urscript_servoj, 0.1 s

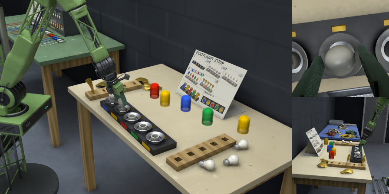R joints -2 25 131 61 16 -109, 682 79 87, 26 26 -93, 78 -62 5, 57. Torso joints 547. Base. Camera 1202 -1546 959, -21 87 -44, 97 23 0
servoj([-0.0303, 0.4328, 2.2926, 1.0732, 0.2872, -1.9017])
rq_move(115)
set_torso([0.547])
set_base([0.000, 0.000, 0.0000])

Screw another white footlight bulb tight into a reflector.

servoj([-0.0489, 0.4347, 2.2682, 0.7870, 0.2902, -1.6697])
set_base([0.000, 0.000, 0.0004])
